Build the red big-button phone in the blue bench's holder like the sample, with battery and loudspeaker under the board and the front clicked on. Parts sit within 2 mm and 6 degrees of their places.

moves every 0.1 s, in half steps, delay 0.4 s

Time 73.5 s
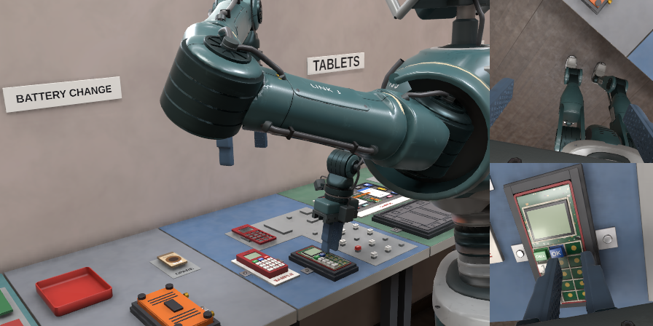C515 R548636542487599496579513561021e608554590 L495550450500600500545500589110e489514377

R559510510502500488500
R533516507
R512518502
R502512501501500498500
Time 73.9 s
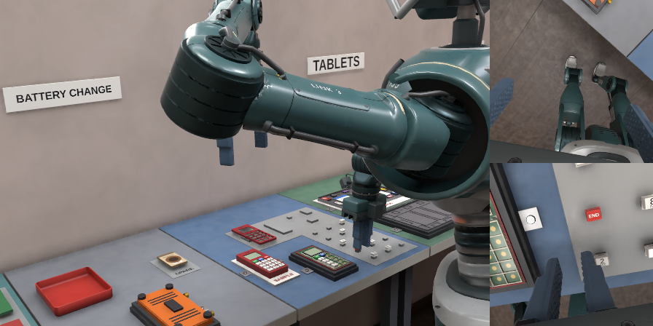C515 R569637546497600498579504561021e623549590 L495550450500600500545500589110e489514377

hold
hold
hold
R500508500
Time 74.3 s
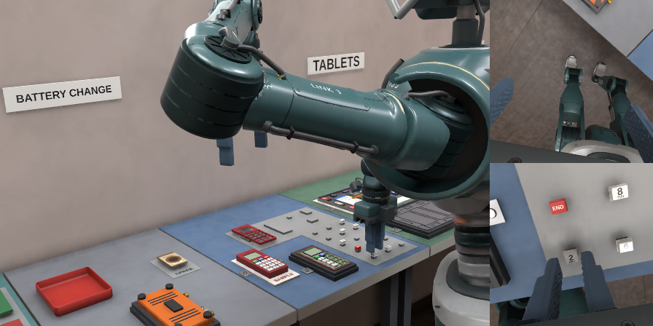C515 R573640547500600499579501561021e624549589 L495550450500600500545500590110e489514377

R501514498
R501512498
hold
hold
R500500500500500500489
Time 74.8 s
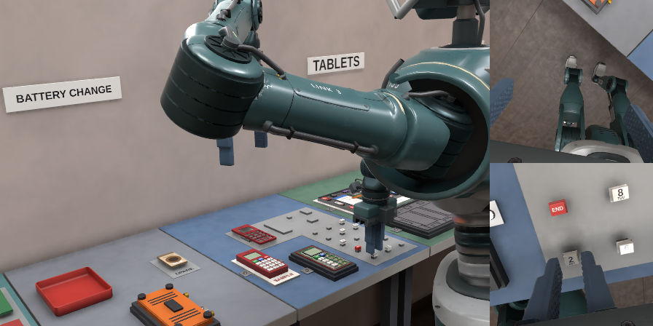C515 R573641547500600499579500561021e623550589 L495550450500600500545500590110e489514377

hold
hold
hold
R500498500
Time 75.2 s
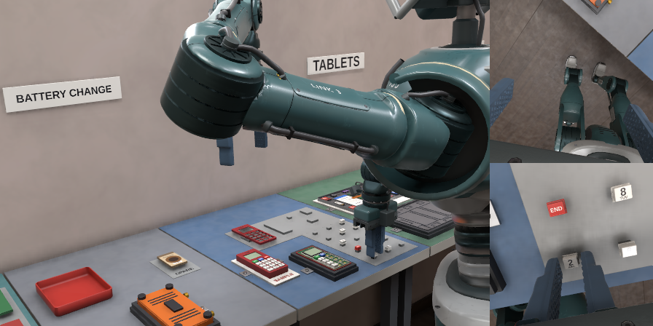C515 R573642546500600499579500561021e623550589 L495550450500600500545500589110e489514377

R500486500
R496474499
R471472491498500506500
R443474484497500510500
R423484478497500513500e442514507
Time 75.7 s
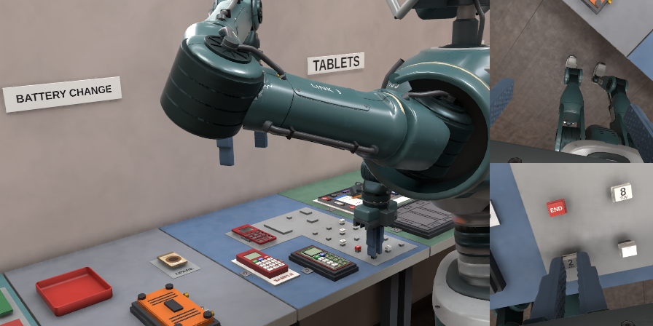C515 R573642546500600499579500561013e623550589 L495550450500600500545500589110e489514377

R413494477497500513500
R417498478497500513500
R427500479497500510500
R442502483498500509500
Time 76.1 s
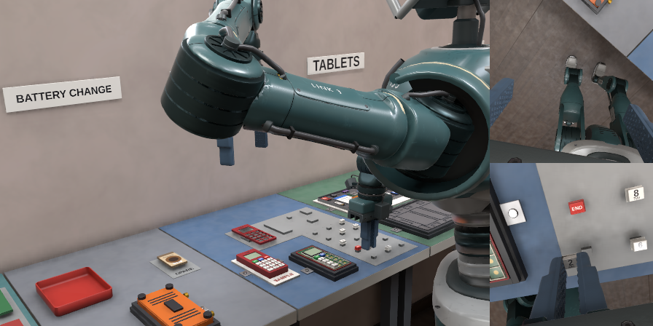C515 R565636544495600497579506561013e617551590 L495550450500600500545500590110e489514377

R455504489499500507500
R472508493499500504500
R485510496
R494508498499500502500
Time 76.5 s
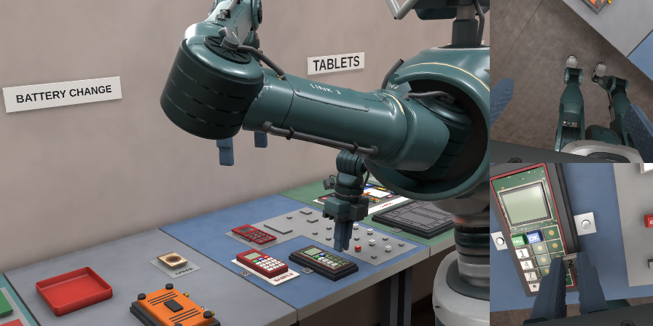C515 R547636539487599495578513561013e605555590 L495550450500600500545500590110e489514377

hold
hold
hold
R500504500
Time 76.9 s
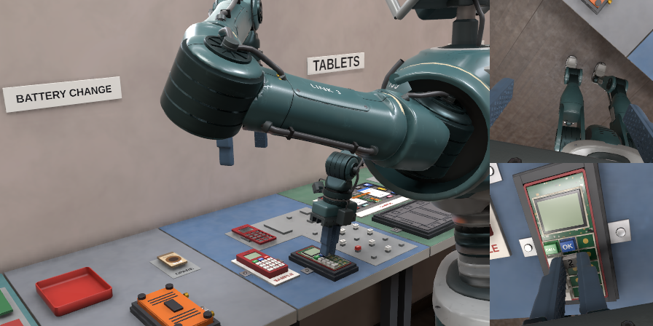C515 R542638538484599495578516560013e601557589 L495550450500600500545500589110e489514377

R500508500
R503506500
R506502499
R506502499
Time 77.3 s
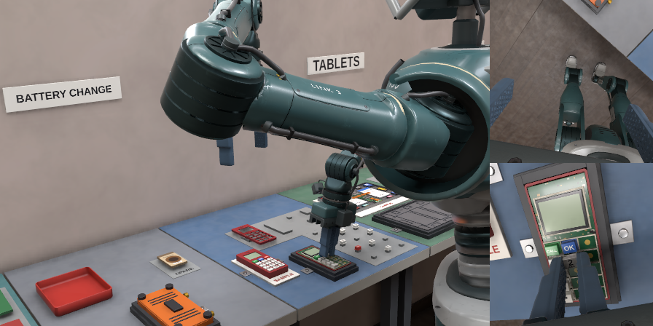C515 R542638538484599494578516560013e601557589 L495550450500600500545500589110e489514377

R503500500500500500504
hold
hold
hold
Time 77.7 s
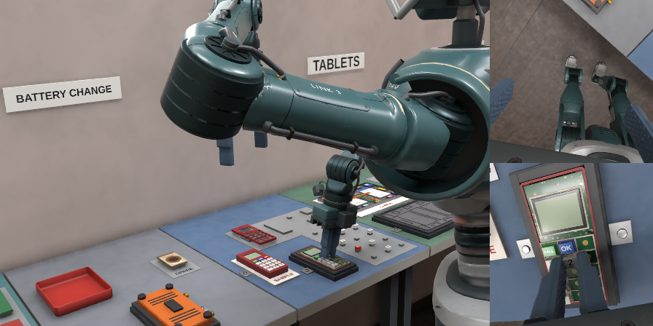C515 R543639538484598494578516560013e602557589 L495550450500600500545500589110e489514377

hold
R497494500
R499486502
R504486514
R511492530501500498504
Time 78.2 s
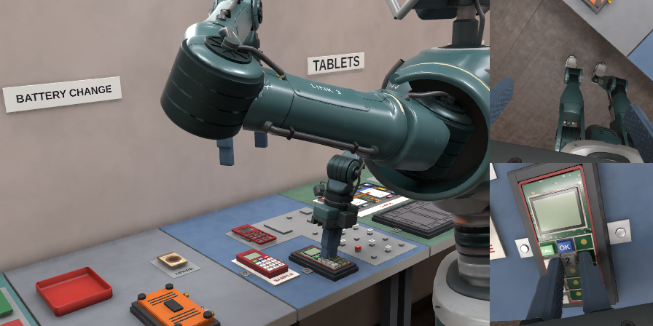C515 R543639538484599494578516560017e602557589 L495550450500600500545500590110e489514377

R520496555502500494500
R529500578502500491500
R533500592500500490500
R535500596500500490500
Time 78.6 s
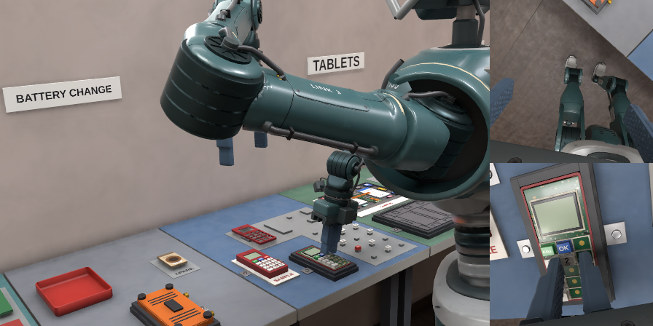C515 R544637541484599495578516560020e605555590 L495550450500600500545500589110e489514377

R536500597503500490500
R536500597503500490500
R533500589502498491500
R529502578501500493500
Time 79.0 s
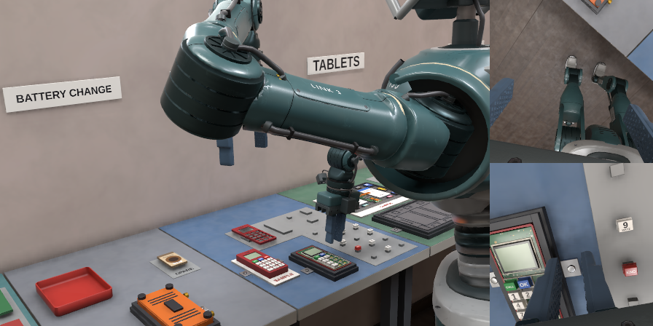C515 R551637560491600496579510560021e617549591 L495550450500600500545500589110e489514377

R523506563502500494500
R516512547502500494500
R508516525
R502518507
